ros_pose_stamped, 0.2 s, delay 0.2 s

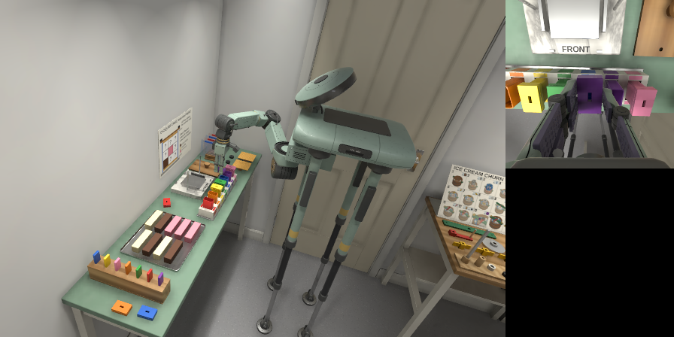R 541 -1 142, 0 1 -100, 0 -100 -1, 33. Base. Camera 173 1206 947, 14 -84 -53, -96 -25 14
pose: {position: {x: 0.5407, y: -0.0011, z: 0.1425}, orientation: {x: -1.000, y: -0.002, z: -0.001, w: 0.003}}
gripper: {position: 0.0327}
base: {forward: 0.0000, left: 0.0000, turn_left: 0.000}

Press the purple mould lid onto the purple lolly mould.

pose: {position: {x: 0.5201, y: -0.0459, z: 0.1287}, orientation: {x: -1.000, y: 0.008, z: -0.001, w: -0.002}}
gripper: {position: 0.0000}
base: {forward: 0.0000, left: 0.0002, turn_left: 0.000}
